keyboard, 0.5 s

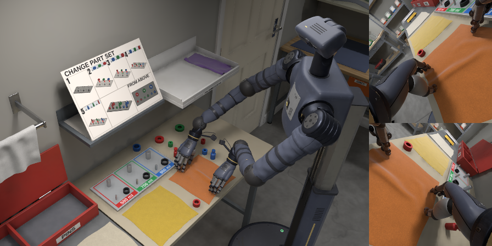R 77 1410 1455, -1 100 -1, -59 -2 -81, 54, tips 16 31 124, 21 99 126, 4 103 126, -12 103 122, -28 101 104. L 229 1410 1319, -1 100 -1, 74 2 67, 56, tips 16 -31 125, 21 -102 126, 4 -102 125, -12 -102 121, -27 -100 105. Base. Camera 1431, 3 62 79, 100 -4 0

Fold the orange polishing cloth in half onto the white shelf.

R> d4 f2 w3 i1 e2 L> d8 f2 w10 i1 q1 l1 x1
